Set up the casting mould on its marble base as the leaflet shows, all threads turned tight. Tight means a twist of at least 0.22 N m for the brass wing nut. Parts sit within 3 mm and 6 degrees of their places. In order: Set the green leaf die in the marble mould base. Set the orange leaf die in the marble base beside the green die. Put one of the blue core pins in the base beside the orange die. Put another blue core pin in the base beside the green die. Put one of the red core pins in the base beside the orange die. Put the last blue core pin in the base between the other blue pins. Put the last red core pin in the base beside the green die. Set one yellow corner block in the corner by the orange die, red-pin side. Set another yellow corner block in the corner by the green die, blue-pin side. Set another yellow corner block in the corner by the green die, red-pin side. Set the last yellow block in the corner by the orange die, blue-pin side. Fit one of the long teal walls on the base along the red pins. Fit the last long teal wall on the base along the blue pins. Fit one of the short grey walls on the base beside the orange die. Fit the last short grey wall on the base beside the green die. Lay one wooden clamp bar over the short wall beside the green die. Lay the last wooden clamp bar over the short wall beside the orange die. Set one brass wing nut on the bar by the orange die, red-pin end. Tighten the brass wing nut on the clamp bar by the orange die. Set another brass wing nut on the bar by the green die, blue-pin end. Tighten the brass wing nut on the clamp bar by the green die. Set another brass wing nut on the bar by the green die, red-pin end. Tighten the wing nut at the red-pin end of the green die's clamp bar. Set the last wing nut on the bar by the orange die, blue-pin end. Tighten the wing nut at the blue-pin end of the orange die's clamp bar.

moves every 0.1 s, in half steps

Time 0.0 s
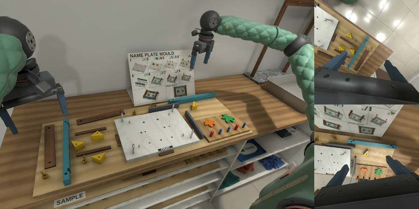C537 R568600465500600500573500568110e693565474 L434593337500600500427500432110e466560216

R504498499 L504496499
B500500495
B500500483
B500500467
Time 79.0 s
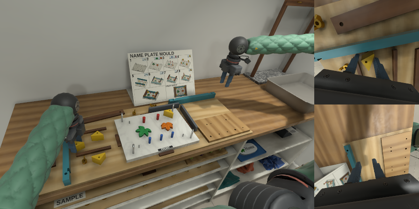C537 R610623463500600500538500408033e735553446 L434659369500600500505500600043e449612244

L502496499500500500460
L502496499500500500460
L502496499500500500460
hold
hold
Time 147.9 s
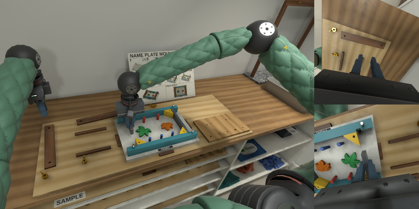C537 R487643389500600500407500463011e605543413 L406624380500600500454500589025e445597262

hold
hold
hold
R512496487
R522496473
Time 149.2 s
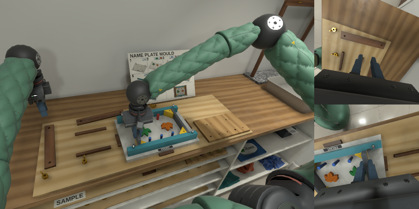C537 R496645377500600500407500463011e608538411 L406624380500600500454500589025e445597263

hold
hold
hold
R501496502
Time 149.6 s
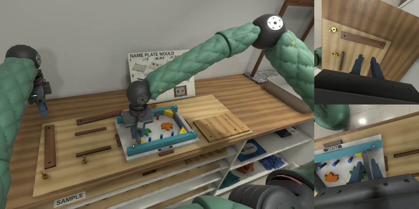C537 R496645377500600500407500463026e608538412 L406624380500600500454500589025e445597262

R496496514
R490496528
R484496545
R480496553
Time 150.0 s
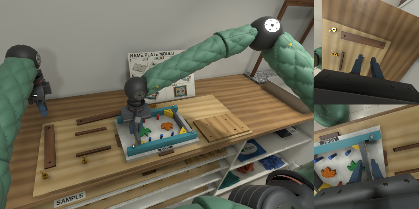C537 R493645384500600499407500463026e608540413 L406624380500600500454500589025e445597262

R483496547
R489496532
R496496515
hold
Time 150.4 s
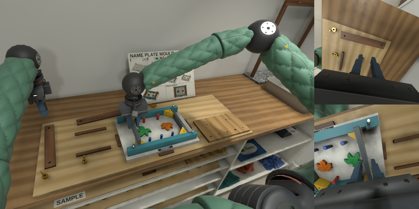C537 R491645390500600499407500463026e607543415 L406624380500600500454500589025e445597262

hold
hold
hold
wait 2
R504498499502500501474
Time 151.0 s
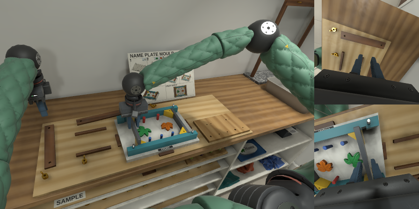C537 R491645390500600500407500463026e607543415 L406624380500600500454500589025e445597262

hold
R502496499
hold
hold
hold
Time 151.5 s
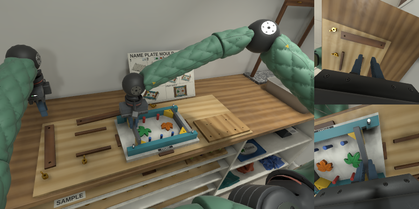C537 R491645390500600500407500463011e607543415 L406624380500600500454500589025e445597262

R501492498
R497486497
R493486496
R487490493
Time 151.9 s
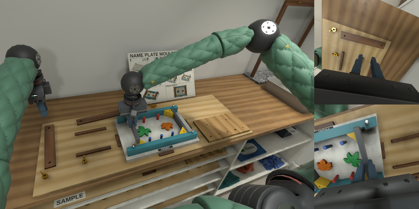C537 R489643390500600500407500463011e607543414 L406624380500600500454500589025e445597262

R487494493
R493496494
hold
hold
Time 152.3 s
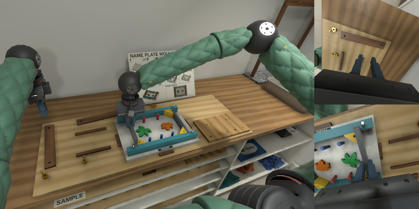C537 R488643389500600500407500463011e605543413 L406624380500600500454500589025e445597262

hold
hold
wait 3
R502498499
R502502499498500501500
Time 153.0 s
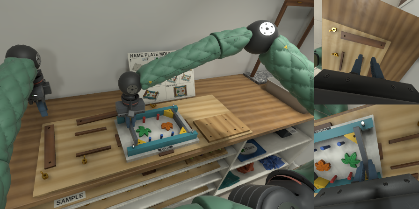C537 R488644389500600500407500463011e605543413 L406624380500600500454500589025e445597262

R501506498
R502506501
R502504499
hold
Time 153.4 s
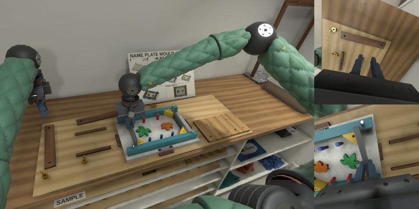C537 R487645389499600499407499463011e605545414 L406624380500600500454500589025e445597262

hold
hold
R502498499
R502504499
R502508499
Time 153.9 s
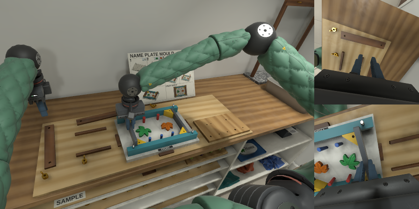C537 R487646389499600499407499463011e605545414 L406624380500600500454500589025e445597262

R502508499
R502508499
R502508499
R502508499
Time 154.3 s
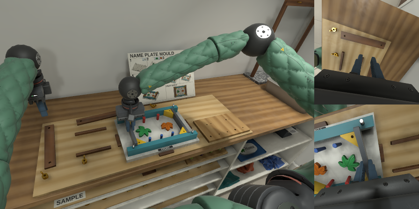C537 R487649389499600499407499463011e604546414 L406624380500600500454500589025e445597262

R502506499
R502506499
R502506499
R502508499
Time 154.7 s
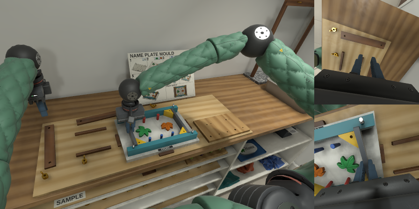C537 R487651389499600499407499463011e604547414 L406624380500600500454500589025e445597262

R502508499
R502506499
R502506499e486532507
R502504499e487534509
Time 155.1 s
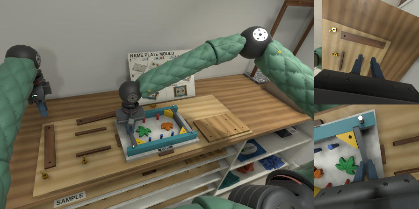C537 R487654389499600499407499463011e603549415 L406624380500600500454500589025e445597262

hold
R502498501500500500510
R502498499500500500508
hold
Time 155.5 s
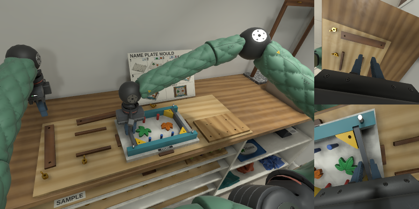C537 R487654389499600499407499463021e603550416 L406624380500600500454500589025e445597262

hold
hold
hold
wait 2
R504476499 L503504497502484501527
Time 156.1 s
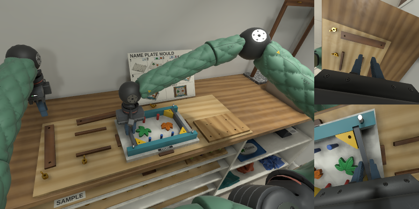C537 R487654389499600499407499463019e603550416 L406624380500600500454500589025e445597262

R506456502500498500500 L502516492502464501500
R514434508500492500500 L499528487500442500500
R529424516500484500500 L497538487500426500500
R552426528500470500500 L500544485500416500500
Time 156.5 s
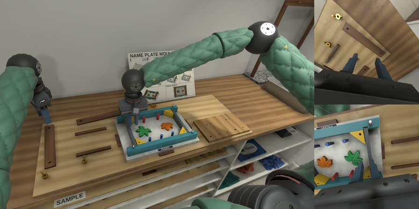C537 R490642390499600499410499457019e609545417 L406630378500600501423500564052e445599260

R574438542500458500500 L500546484500410500500
R586450550500450500500 L498548485500408500500
R589462553500446500500 L498548485500408500500
R591472553500444500500 L498544485500412500500
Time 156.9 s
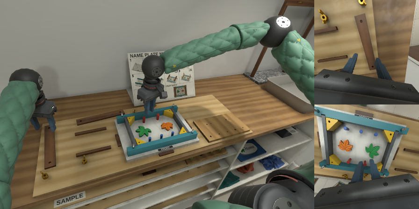C537 R509631402499600499434499425019e627541429 L405642374500600500400500494052e446603256

R591480553500444500500 L498538485500424500500
R591482553500444500500e577520552 L499528487501442498500
R593486554500444500500e580520548 L500518492502460501500
R595488554500444500500 L501506496500480500500
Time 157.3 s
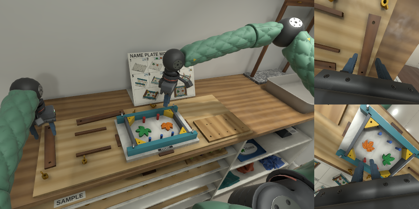C537 R529628414499600499471499404019e648543441 L404649372500600500410500456052e446605253

R593492554500444500500 L502498499
R593492556501444498500 L502496501500500500500
R591492553501444498500 L502496499
R594492552500444500500e585530529
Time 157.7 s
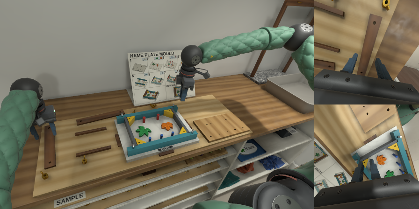C537 R546627425499600499508499400019e669549450 L404649372500600500410500456052e446605253

R595494554500444500500
R593492554500444500500
R595492556500442500500
R593494556502444501500e585536514
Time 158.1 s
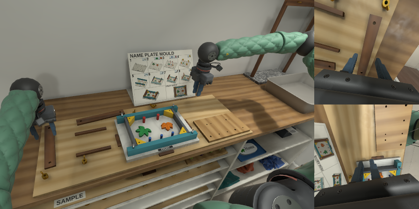C537 R569626438499600499553500415019e691556455 L404649372500600500410500456052e446605253

R595494554502442501500e587532509
R592492551501444498500e581532505
R591492553501444498500e580536503
R593494554500444500500e583538499
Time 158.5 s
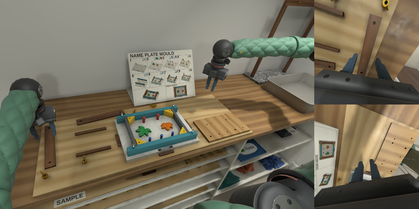C537 R588625450499600499583500444019e713562456 L404649372500600500410500456052e446605253

R593494554500444500500e582536495
R591492553500446500500e575532491
R581492546500450500500e565530490
R563494535500462500500e543524493
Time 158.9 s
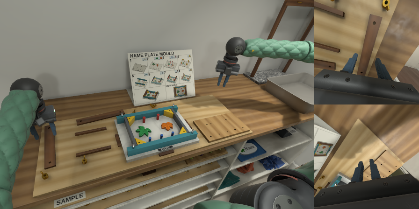C537 R606624461499600499598501479019e732568453 L404649372500600500410500456052e446605253

R541496523501476498500
R520498511502488499500
hold
hold
hold
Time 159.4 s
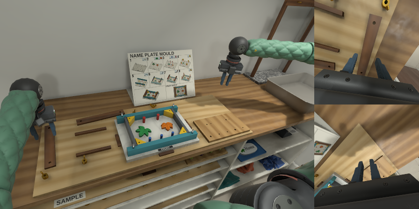C537 R610624464500600500599500487019e736570452 L404649372500600500410500456052e446605253

hold
hold
L502510499
L502528501
L502544501
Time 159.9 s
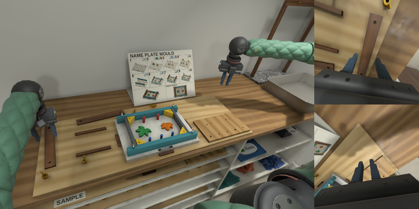C537 R610624464500600500599500487019e736570452 L404652373500600500410500456052e446605253

L502550501
L502544499
L502528499
L503512497
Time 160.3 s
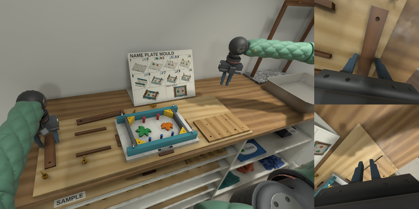C537 R610624464500600500599500487019e736570452 L404662373500600500410500456052e446606253

L502500499
hold
L502496499500500500460
L502496499500500500460
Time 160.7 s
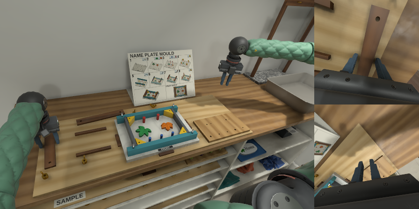C537 R610624464500600500599500487019e736570452 L404662372500600500410500456051e446606253

L502496499500500500460
L502496499500500500460
L502496499500500500490
L502496499500500500490
L502496499500500500490
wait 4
L512480501
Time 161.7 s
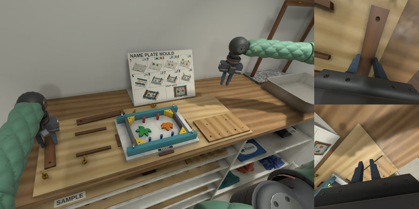C537 R610624464500600500599500487019e736570452 L404662372500600500410500456037e446606253

L528466505
L555458511499502502500
L579458513
L595462515500502500500
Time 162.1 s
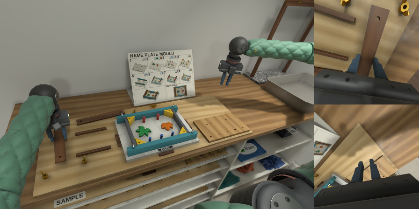C537 R610624464500600500599500487019e736570452 L415655375499600500410499457037e447606252

L599468516501502498500
L601472517501504498500
L603472517
Re488504505 L603472517501502498500e494482523
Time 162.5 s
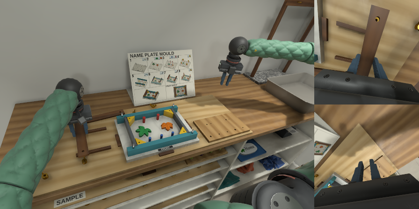C537 R610624464500600500599500487019e736570452 L439649379499600500409500459037e446606253

L604472519501502498500
L617468521
L613470518500504500500
L603474517
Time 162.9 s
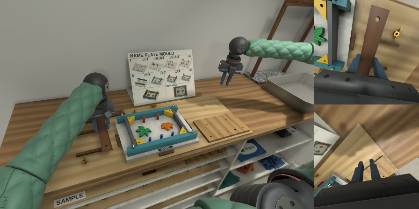C537 R610624464500600500599500487019e736570452 L461643383500600501408500461037e445602257

L603474519
L599478516501502498500
L591484516e494470546
L565498511500502500500e496476540
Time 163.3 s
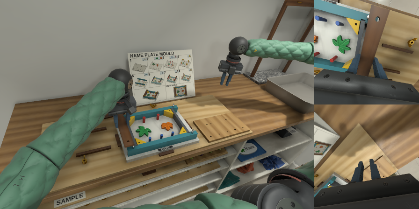C537 R610624464500600500599500487019e736570452 L479640387500600501408500462037e444597265

L540506506
L520506501
hold
hold
hold
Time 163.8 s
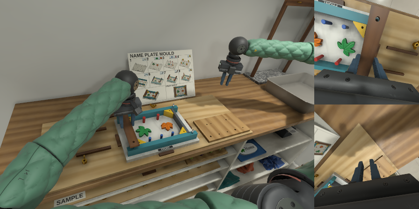C537 R610624464500600500599500487019e736570452 L484642388500600501407500462037e444596268

hold
hold
hold
L501500498
L501504498
